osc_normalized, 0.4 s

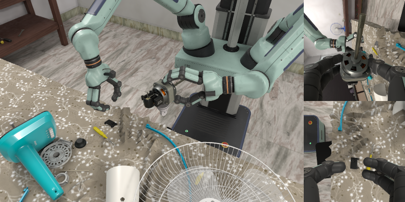R 687 -334 123, 6 29 -96, 99 -11 3, 37, tips 0 -31 158, 15 29 160, -15 29 160. L 623 -100 241, 26 -94 -24, -6 23 -97, 61, tips 0 43 176, 15 -37 178, -15 -44 178. Camera 1224 128 777, -65 -33 -68, -45 90 -1

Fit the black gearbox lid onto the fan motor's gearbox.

[0.048, -0.086, -0.162, -0.324, 0.019, -0.012, 0.51, 0.000, 0.000, 0.000, 0.000, 0.000, 0.000, 0.000, 0.000, 0.000, 0.000, 0.000, 0.000, 0.000, 0.000, 0.000, 0.39, 0.000, 0.000, 0.000, 0.000, 0.000, 0.000, 0.000, 0.000, 0.000]
